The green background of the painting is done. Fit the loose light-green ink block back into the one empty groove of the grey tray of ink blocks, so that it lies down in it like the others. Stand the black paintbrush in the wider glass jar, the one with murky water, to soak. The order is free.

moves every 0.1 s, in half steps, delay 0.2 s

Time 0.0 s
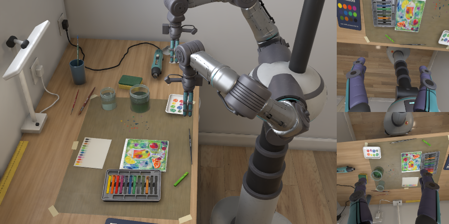C540 R503675538500600500493500400083t500450596i508549597m492549597e556632556 L512684482500600500507500600083t500550596i508451597m492451597e544642437

hold
L500510500501502504500
L500526498499508508500
L499554494501514518500
L499584492502522528500
L497606492503528534500
L496618490506532538500
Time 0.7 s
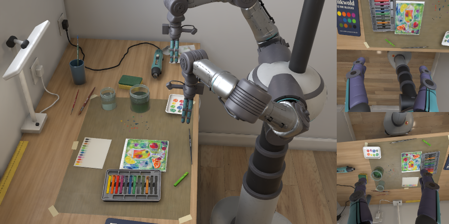C540 R503675538500600500493500400083t500450596i508549597m492549597e556632556 L511695481487599501517501598083t500550596i508451597m492451597e544645433

L498622490508534539500
L498622490510534539500e472562476
L497620492514534536500e469590468
L497618492516534536500e478614461
L495614491518532536500
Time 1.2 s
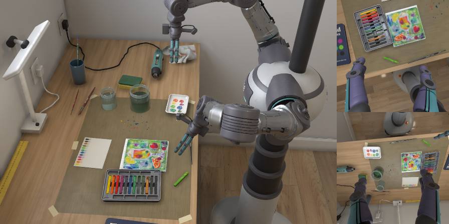C540 R503675538500600500492500400083t500450596i508549597m492549597e556632556 L510728479457589518545504589083t500550596i508451597m492451597e538660426

L495608491519530533500
L497590492516526528500
L499564494511518519500
L499538496506510511500
hold
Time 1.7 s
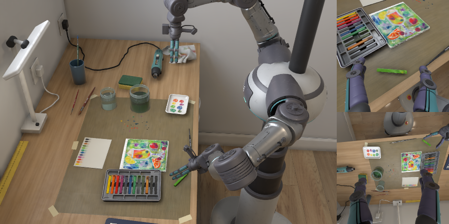C540 R503675538500600500493500400083t500450596i508549597m492549597e556632556 L509754477444571542564506577083t500550596i508451597m492451597e539687417

L500502500500502502500
hold
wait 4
L498510500500502502500
L498520500500504502500
L500526502500504500500
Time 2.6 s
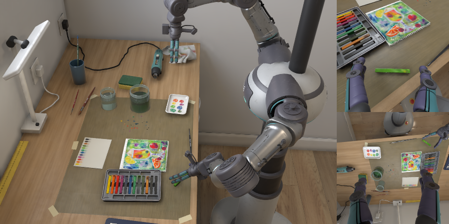C540 R503675538500600500492500400083t500450596i508549597m492549597e556632556 L509757477443569544566507575083t500550596i508451597m492451597e540690417

L500528500
L498522500
L500512500
L500506500
L500502500
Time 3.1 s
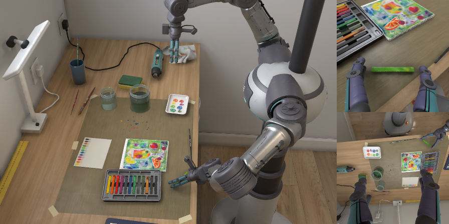C540 R503675538500600500492500400083t500450596i508549597m492549597e556632556 L509762477444569545567507574083t500550596i508451597m492451597e540694419

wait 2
Lt500496500i500504500m500504500
Lt500493500i500507500m500507500
Lt500490500i500509500m500509500
Lt500490500i500510500m500510500
Lt500491500i500511500m500511500
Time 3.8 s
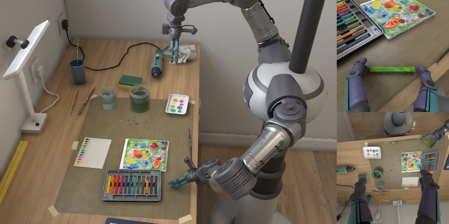C540 R503675538500600500492500400083t500450596i508549597m492549597e556632556 L509763477444569545567507574074t500543596i508458597m492458597e540694419

Lt500498501i500499500m500502500
Lt500497502i500500501m500505502
Lt500494502i500501501m500508502
hold
Lt500492501i500505500m500510501
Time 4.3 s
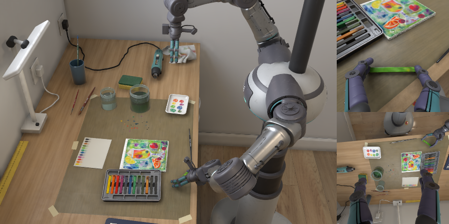C540 R503675538500600500492500400083t500450596i508549597m492549597e556632556 L509763477444569545567507574069t500541597i508463598m492459597e540694419

hold
Lt500492500i500503499
Lt500492500i500503500m500511501
L500496500t500491500m500513501
L500490500
L496484499500498500500
L488476498500494500500
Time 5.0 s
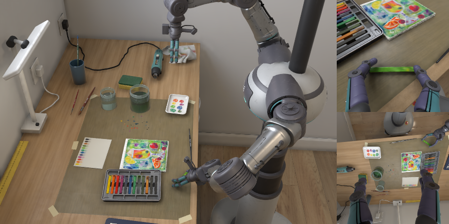C540 R503675538500600500492500400083t500450596i508549597m492549597e556632556 L509762477444569545567507574063t500539596i508470598m492459597e540694418

L473472496500486500500
L456472493500476500500
L444476491500470500500
L438484489500466500500
L435490488500464500500
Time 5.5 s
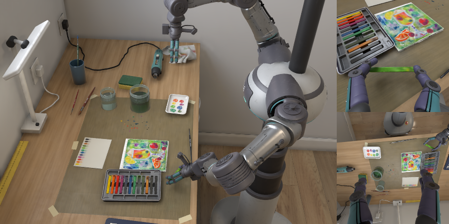C540 R503675538500600500492500400083t500450596i508549597m492549597e556632556 L498755475436569533552507585063t500539596i508470598m492459597e537689420

L433494488500464500500
L436498490500466500500
L440502491500468502500
L446506490498470502500
L452510491500472500500e486516528
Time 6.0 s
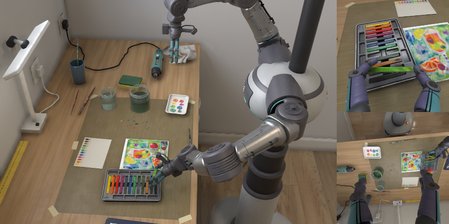C540 R503675538500600500492500400083t500450596i508549597m492549597e556632556 L482754472429569513525507597063t500539596i508470598m492459597e531688429

L463512494500478500500
L475510496500486500500
L486506498500492500500
hold
hold
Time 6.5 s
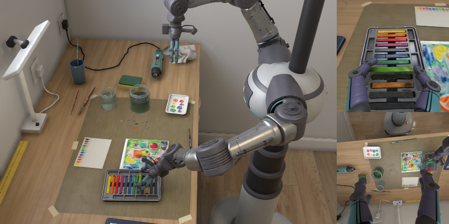C540 R503675538500600500492500400083t500450596i508549597m492549597e556632556 L473757470428569501508507599063t500539596i508470598m492459597e528691435

L500498500
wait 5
L500502500
L500508500500502500500
L500510500
L500510500
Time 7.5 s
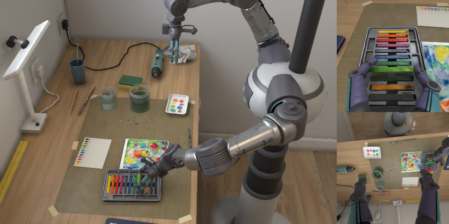C540 R503675538500600500492500400083t500450596i508549597m492549597e556632556 L473758470428569501508507599063t500539596i508470598m492459597e528692435

L500508500
L500506502
L500506502
L500506500
L500506500
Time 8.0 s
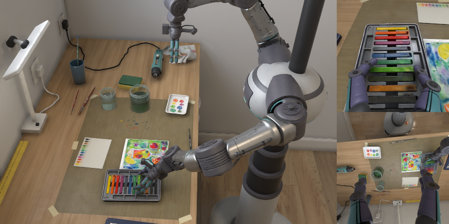C540 R503675538500600500492500400083t500450596i508549597m492549597e556632556 L473760470428569501508507599063t500539596i508470598m492459597e528694436

L500506500
L500500500
hold
Lt500493501m500515501
Lm500513501
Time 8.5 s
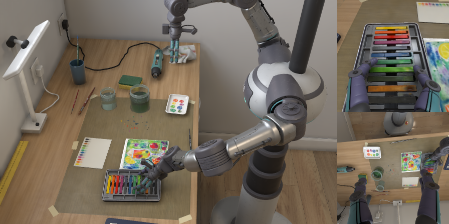C540 R503675538500600500493500400083t500450596i508549597m492549597e556632556 L473760470428569501508507599063t500539596i508470598m492459596e528694436

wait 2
L500500500t500495501m500508501
Lt500499500m500502500
Lt500501500m500499500
Li500499500
Lt500501500i500498500m500499500
Lt500502500
Lt500505500i500495500m500497500
Lt500508500i500489500m500494501
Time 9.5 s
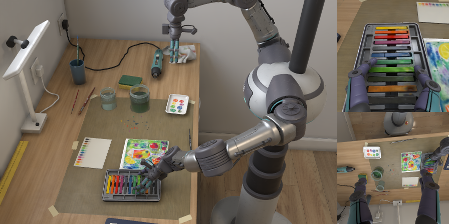C540 R503675538500600500492500400083t500450596i508549597m492549597e556632556 L473760470428569501508507599067t500541596i508469598m492456596e528694436

Lt500509499i500487500
Li500490499m500499501
Lt500504498i500494499m500502500
Lm500503500
L502498500t500501499m500502500
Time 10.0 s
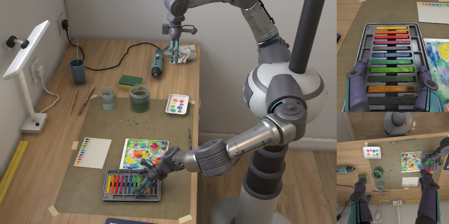C540 R503675538500600500492500400083t500450596i508549597m492549597e556632556 L473760470428569501508507599083t500550596i508455598m492452597e528694436

L502490500
L504482499
L506474499t500497501
L506470499
L506474499t500497501
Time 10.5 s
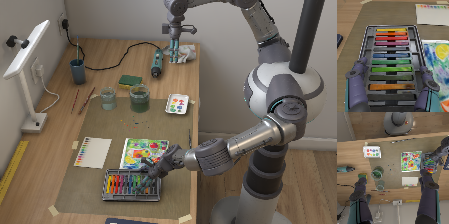C540 R503675538500600500492500400083t500450596i508549597m492549597e556632556 L474757470428569501508507599083t500550595i508454597m492453597e528691435

L504480499
hold
hold
hold
hold
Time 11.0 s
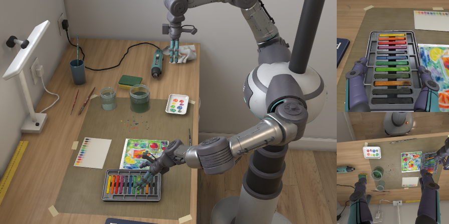C540 R503675538500600500492500400083t500450596i508549597m492549597e556632556 L474753470428569501508507599082t500547596i508454597m492453597e528688433

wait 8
R504510497500506500500t500502500i500498500m500498500 L508490497
R505524493500512500500t500506500i500494500m500494500 L515478492
R508544487500522500500t500509498i500491498m500491498 L527464480
R511562480500530500500t500510495i500490495m500490495 L541454467
R515570477500536500500t500510492i500490492m500490492 L553452453
R515574477500536500500t500509491i500490490m500490490 L560454442
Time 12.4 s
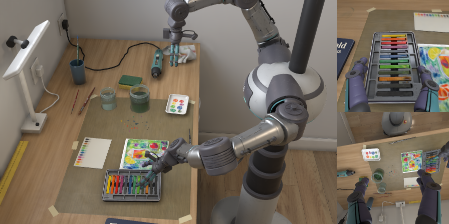C540 R504682536500600500480500402072t500458596i508541596m492541596e556632554 L479747467428569501508507599082t500547596i508454597m492453597e532683426

R514576475500538500500t500509492i500490492m500490492 L558460442
R514576475500538500500t500509495i500490495m500490495 L551466448
R515576477500538500500t500509498i500490498m500490498 L537476462
R515576477500538500500t500509499i500490499m500490499 L525486478
R512574476500538500500t500509500i500495500m500495500 L513494490
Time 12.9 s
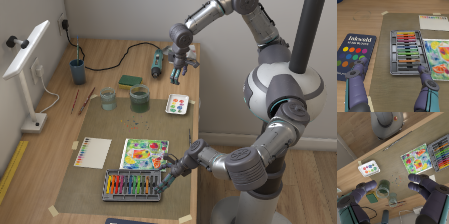C540 R508703530500600500448500415041t500473585i508525585m492525585e554634546 L493737453428569501508507599082t500547596i508454597m492453597e548678410

R512574476500536500500t500504500i500495500m500495500
R513576478500536502500t500501500e475530469
R515576477500538502500t500500499i500497500m500497500e470534478
R514576475500538500500t500502500e469540481
R514576475498538500500t500500499e468544479
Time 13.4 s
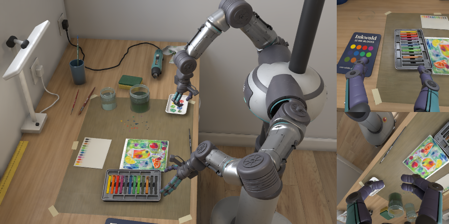C540 R512723523500600501422500438024t500481584i508516585m492516585e547642537 L496735451428569501508507599082t500547596i508454597m492453597e551679409

R512576476498538500500t500504498i500496498m500496498e472548476
R513576478500538500500t500501500i500500499m500500499e474552474
R515576477500538500500t500502500i500499500m500499500e476556473
R514576475500538500500t500501501i500502501m500502501e477558479
R515572477500536500500e474562492
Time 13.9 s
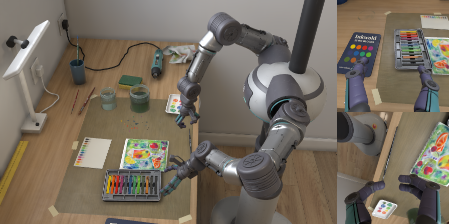C540 R515744517500600500405500469019t500483583i508513584m492513584e539655531 L496735451428569501508507599082t500547596i508454597m492453597e551679409

R511564480500534500500e478558499
R508548485500526500500e484546500
R506532489500518502500e490532502
R503516495e496514501
Re500502500
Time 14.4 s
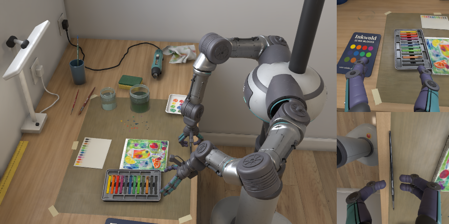C540 R519761512500600500400500497019t500484584i508515585m492515585e534669530 L496735451428569501508507599082t500547596i508454597m492453597e551678409

R500498500
hold
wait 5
R500502502
R501506504
R501508506500498498500
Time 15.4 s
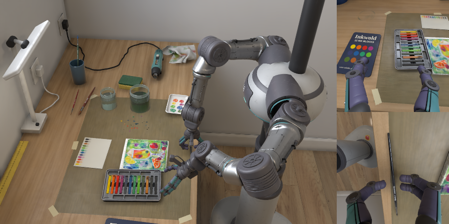C540 R519762511500600500400500500019t500484584i508515585m492515585e534669530 L496736451428569501508507599082t500547596i508454597m492453597e551679409

R501508508
R501510506500498500500
R501510504
R500510502e495512507
R502510500e494512511
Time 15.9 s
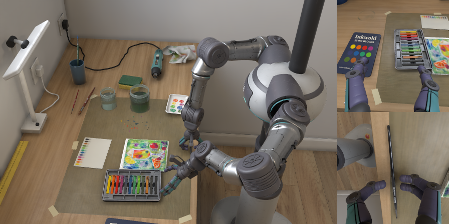C540 R519765513500600500400500498019t500484584i508515585m492515585e534671530 L496736451428569501508507599082t500547596i508454597m492453597e551679409

R502510500
R500510500
R500510500
R500498500
hold
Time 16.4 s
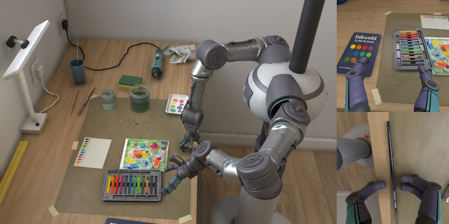C540 R519767513500600500400500498019t500484583i508515584m492515584e533674532 L496735451428569501508507599082t500547596i508454597m492453597e551678409

hold
R502500500
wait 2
Rt500503500i500497500m500497500
Rt500505500i500495500m500495500
Rt500505500m500495500
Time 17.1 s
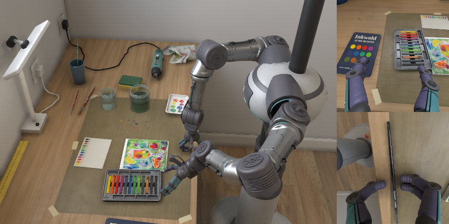C540 R519767513500600500400500498017t500486584i508514585m492514585e533673531 L496736451428569501508507599082t500547596i508454597m492453597e551678409

R500502500i500495500m500495500
Rt500503500i500495500m500495500
Ri500495500m500495500
Rt500503500i500495500m500495500
Rt500503500i500495500m500495500
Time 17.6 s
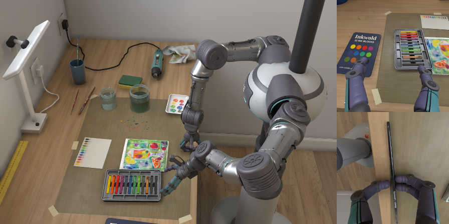C540 R519767513500600500400500498004t500491584i508507584m492507584e533673531 L496736451428569501508507599082t500547596i508454597m492453597e551678409

Rt500500501i500496500m500495500
Rt500501499i500499499m500499499
Rt500507494i500495496m500495496
Rt500512490i500492493m500492493
Rt500512490i500491493m500490493
Rt500512491i500490494
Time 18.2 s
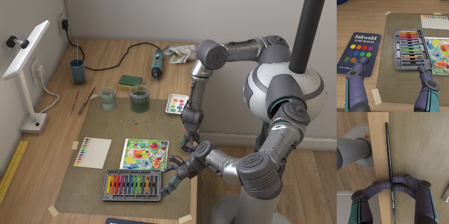C540 R519767513500600500400500498000t500493583i508504584m492504584e533673531 L496736451428569501508507599082t500547596i508454597m492453597e551679409

Rm500489494
hold
Rt500512491m500489493
R500498500
R500492500
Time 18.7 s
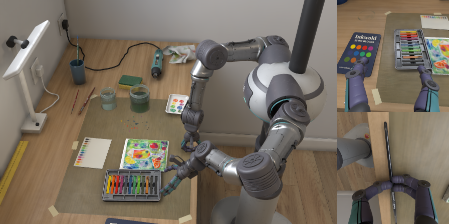C540 R519767513500600500400500498000t500493583i508504584m492504584e533673531 L496735451428569501508507599082t500547596i508454597m492453597e551678409

R498482502498500500500
R495468505496502503500e496478525
R483454511493504505500e496464541
R465442520484508513500e500452553
R450436528478510518500
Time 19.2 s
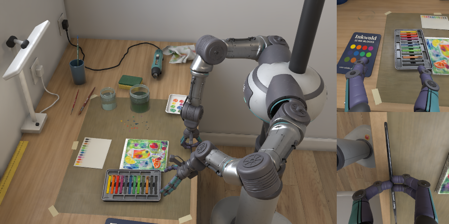C540 R517760514498600497400498500000t500493583i508504584m492504584e532668536 L496735451428569501508507599082t500547596i508454597m492453597e551678409

R444432533475512520500
R441430538473514520500i500489492
R442428541473516520500
R442428543471514521500
R442430543471514523500
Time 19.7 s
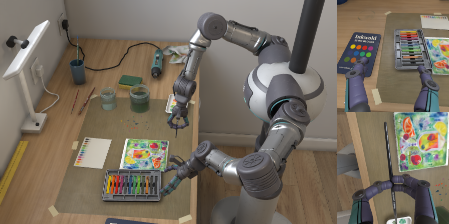C540 R500740524477594473403480516000t500493583i508504584m492504584e535656556 L496736451428569501508507599082t500547596i508454597m492453597e551678409

R442434545473514522500
R447438547473514522500
R447444551471516521500
R449452550471516521500
R451460550473514522500
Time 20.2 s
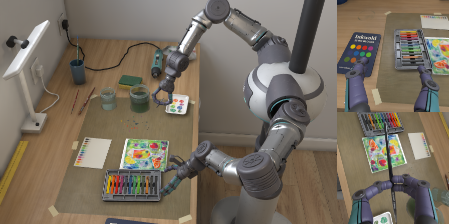C540 R486724535456579456411469534000t500493583i508504584m492504584e541657579 L496735451428569501508507599082t500547596i508454597m492453597e551678409

R453468552473514522500
R456474553473514520500
R458478553473514520500
R458478555473514522500
R460480557473514522500
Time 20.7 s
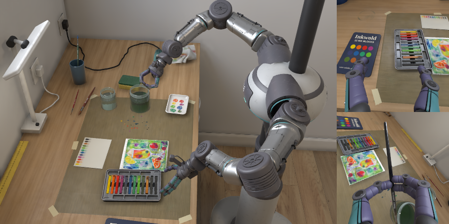C540 R473715548437555446423464554000t500493583i508504584m492504584e547673594 L496735451428569501508507599082t500547596i508454597m492453597e551678409

R465482550475512520500
R475486536482510515500
R485492523489506510500
hold
R498498500
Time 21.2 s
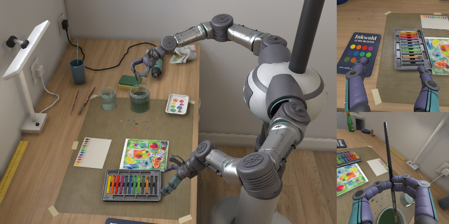C540 R465711560424534445435465568000t500493583i508504584m492504584e550687598 L496735451428569501508507599082t500547596i508454597m492453597e551678409

hold
hold
hold
R501514504
R502532510
R503550518
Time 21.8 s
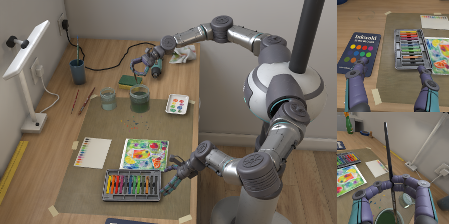C540 R465713561424534444435465568000t500493583i508504584m492504584e550688598 L496736451428569501508507599082t500547596i508454597m492453597e551678409

R503562520
R503562518
R502558512500502500500
R501554506
R503548504
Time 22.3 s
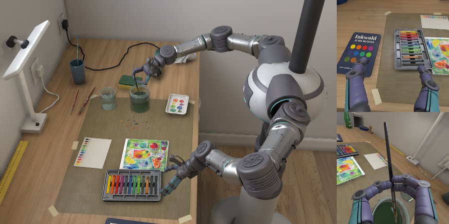C540 R465727565424534445435465568000t500493583i508504584m492504584e551699596 L496735451428569501508507599082t500547596i508454597m492453597e551678409

R503538504
R500526502
R500512500
hold
hold
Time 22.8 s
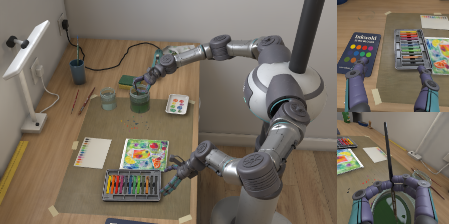C540 R465736565424534445436465568000t500493583i508504584m492504584e551705593 L496736451428569501508507599082t500547596i508454597m492453597e551678409

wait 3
R500498500
hold
hold
Rt500511492m500489492
hold
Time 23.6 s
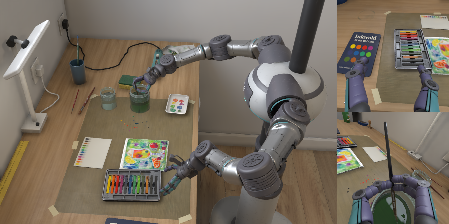C540 R465736565424534445436465568000t500493583i508504584m492504584e551705593 L496735451428569501508507599082t500547596i508454597m492453597e551678409

Rt500506496i500494496m500494496
Rt500501500i500499500m500499500
Rt500499500i500501500m500501500
hold
Rt500499499i500501499m500501499
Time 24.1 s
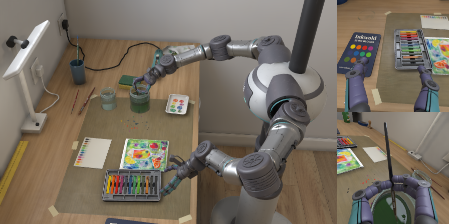C540 R465736565424534445436465568001t500492584i508505585m492505585e551705593 L496735451428569501508507599082t500547596i508454597m492453597e551678409

Ri500501500m500501500
Rt500495500i500506500m500506500
Rt500492500i500509500m500509500
Rt500490501i500512500m500512500
Rt500490501i500511501m500511501
